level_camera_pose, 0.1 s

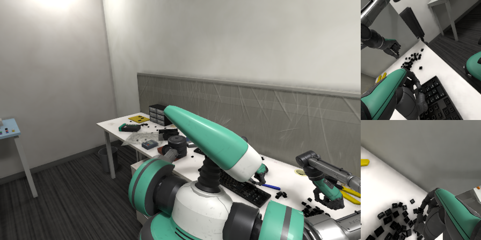R 608 615 626, 0 100 1, 67 1 -74, 4, tips 18 33 106, 18 60 107, 7 45 65, -10 43 57, -22 41 52. L 366 618 786, 0 100 -1, -67 0 74, 3, tips 18 -34 106, 18 -60 108, 6 -45 64, -10 -42 57, -22 -41 52. Base. Camera 702, 0 33 95, 100 1 0
R652654407500600501567501426004t500500500i500500500m500500500r500500500l500500500 L592654447500600499433500574003t500500500i500500500m500500500r500500500l500500500 B500500500

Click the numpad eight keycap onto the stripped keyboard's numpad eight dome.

R652654407500600501567501426000t500504498i501497498r500499500l501500501 L591654447500600499433500574000t501496499i501503498 B499491501
